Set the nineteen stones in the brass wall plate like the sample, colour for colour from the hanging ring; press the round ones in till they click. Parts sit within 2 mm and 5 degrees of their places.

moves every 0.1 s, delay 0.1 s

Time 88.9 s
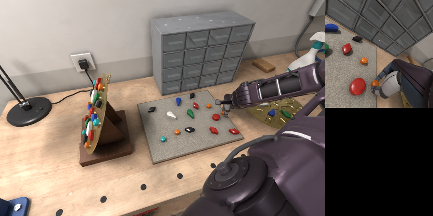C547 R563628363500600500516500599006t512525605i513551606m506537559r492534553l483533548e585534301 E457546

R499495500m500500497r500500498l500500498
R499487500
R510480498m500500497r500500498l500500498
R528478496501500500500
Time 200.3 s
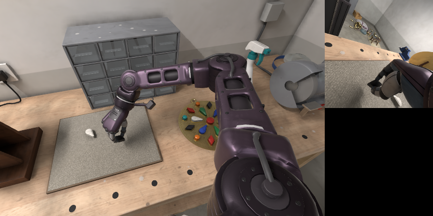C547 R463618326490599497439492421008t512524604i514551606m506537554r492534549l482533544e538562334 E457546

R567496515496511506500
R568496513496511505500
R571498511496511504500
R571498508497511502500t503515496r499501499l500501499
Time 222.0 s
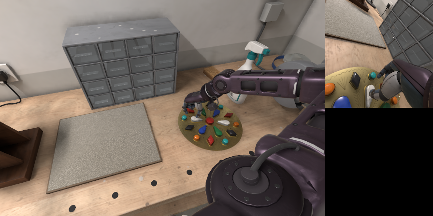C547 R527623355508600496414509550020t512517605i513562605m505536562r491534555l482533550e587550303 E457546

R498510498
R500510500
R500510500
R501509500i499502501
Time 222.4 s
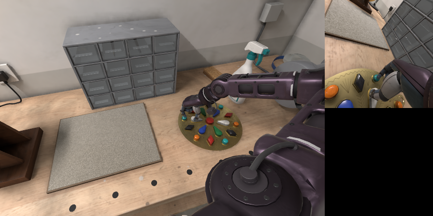C547 R525626354506600497413507549018t512517605i513559605m505536562r491534555l482533550e586551305 E457546

Ri499503501
R502509500i499505502
hold
Ri499506502
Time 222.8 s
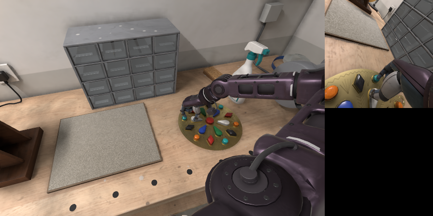C547 R525626355506600497413506549018t512517605i513559605m505536562r491534555l482533550e586551305 E457546

hold
R501505500i500507501
R501497500
R504491493499497498500i500507501
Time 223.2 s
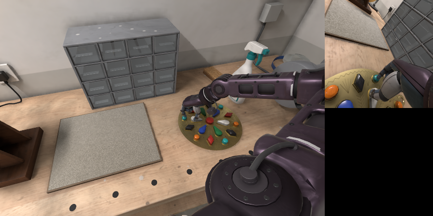C547 R526625355506600497413507549019t513517605i513560605m505536562r491534555l482533550e586551305 E457546

R508488481499492499500i500506500
R513490467500486499500i500498500
R517495458500482499500i500496499
R518500457500481500500e515494471
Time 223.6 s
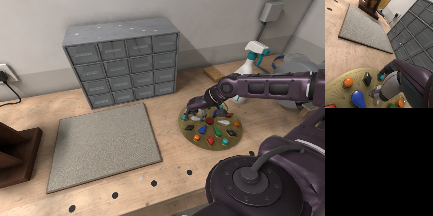C547 R530622345508600498407508537021t513517605i513565606m505536562r491534555l482533550e589548299 E457546

R516504461499483500500e514498472
R511507472499487500500i500499500e508501483
R505510485
R501511496
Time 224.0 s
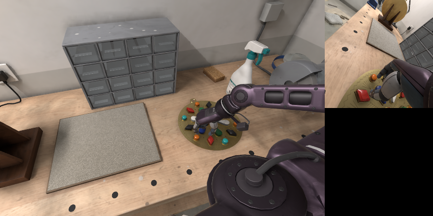C547 R535623332508600499402508517020t512517605i513562605m505536562r491534555l482533550e594546289 E457546

R499511500
R499509501
R500510501
Ri499503501
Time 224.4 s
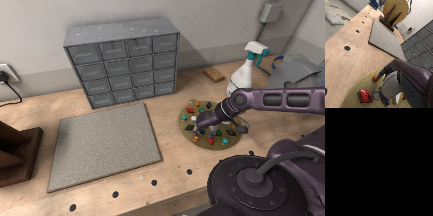C547 R535626332507600499402507516018t512517605i513559604m505536562r491534555l482533550e594547290 E457546

Ri499505502
R502509500
Ri499506502
Ri499507502
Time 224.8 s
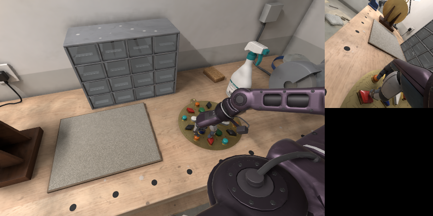C547 R535626332507600499402507516018t512517605i513558605m505536562r491534555l482533550e594547290 E457546

R502508501i500508502
R502501501
R504494500i500509501
R514490498
R527488495i500501500
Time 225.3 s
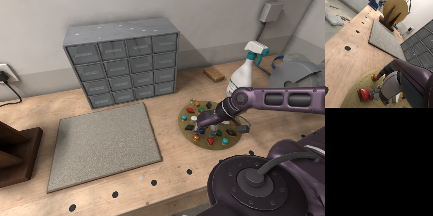C547 R536625332507600499402508516021t513517605i513564606m505536562r491534555l482533550e594546288 E457546

R541492492i500496499
R547497491i500495499
R546503492
R538507494
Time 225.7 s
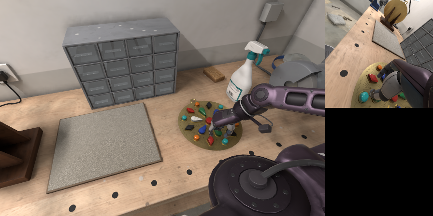C547 R551622329508600499402508516020t512517605i513563606m505536562r491534555l482533550e598545277 E457546

R522509497
R508510499
R500510500
R499510500
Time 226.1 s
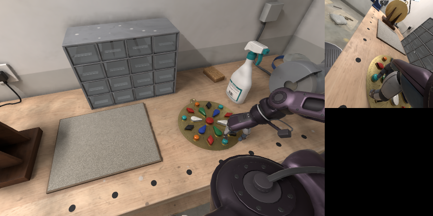C547 R561625328508600499402508516020t512517605i513562605m505536562r491534555l482533550e599547272 E457546

R500510500
R500510501
Ri500502502
Ri500503502
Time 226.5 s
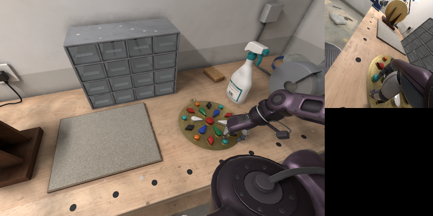C547 R561626328507600499402507516019t512517605i513560604m505536562r491534555l482533550e600549273 E457546

Ri500504502
Ri500505502
hold
R502505500i500506502
R502497500
R498492507i500506502
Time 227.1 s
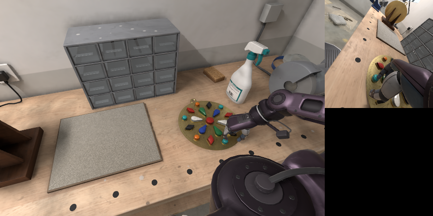C547 R561625329507600499402507516019t512517605i513560605m505536562r491534555l482533550e600549273 E457546

R491488520
R484489533i500498500
R481495543i500496499
R481501546
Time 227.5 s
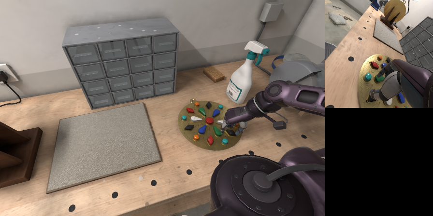C547 R559622335508600499402508516021t512517605i513566607m505536562r491534555l482533550e598548278 E457546

R483504543i500498499
R487507530
R493509514
R497510503
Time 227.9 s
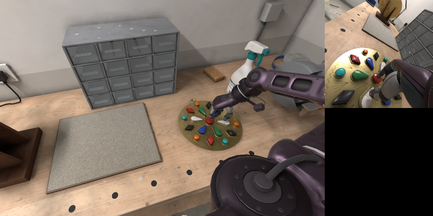C547 R553623351508600498402509516019t512517605i513562606m505536562r491534555l482533550e593551293 E457546

R499509499
R500510499
R501510500
R501510500i500503501
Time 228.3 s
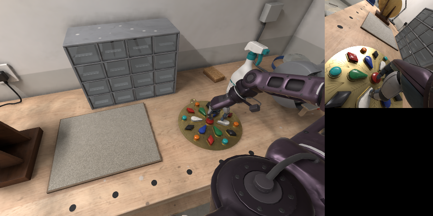C547 R552626352508600499402508517018t512517605i513559605m505536562r491534555l482533550e592553296 E457546

Ri499504501
R502509499i499505501
Ri499506502
hold
R502507499t500495500i500512502
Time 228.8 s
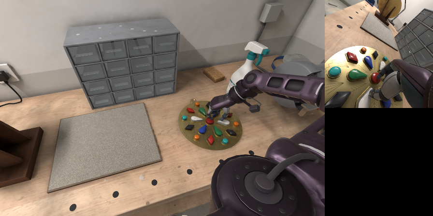C547 R552626353507600499402507517018t512517605i513559604m505536562r491534555l482533550e592553296 E457546

R502495499500500499500t500491500i500518501
R501480497500500500500i500520500
R496461487502501502500i500514499
R493448474503501502500i500499499
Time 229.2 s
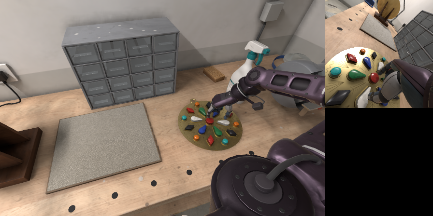C547 R552621351506600499402506517034t512509605i513576606m505536562r491534555l482533550e592552292 E457546

R490448468501500501500i500493500
R489455470498499499500
R491469478497499498500
R494480486
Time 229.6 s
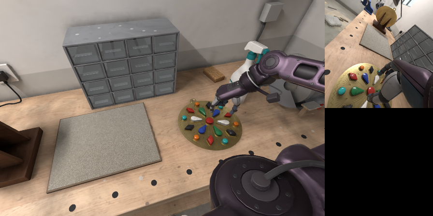C547 R549602340506600501402505517033t513508605i513571605m505536562r491534555l482533550e597545281 E457546

R496490492
hold
hold
hold
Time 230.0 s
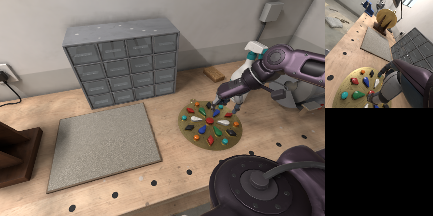C547 R548598337506600500402506517033t513508605i513571605m505536562r491534555l482533550e597543278 E457546

hold
hold
hold
hold
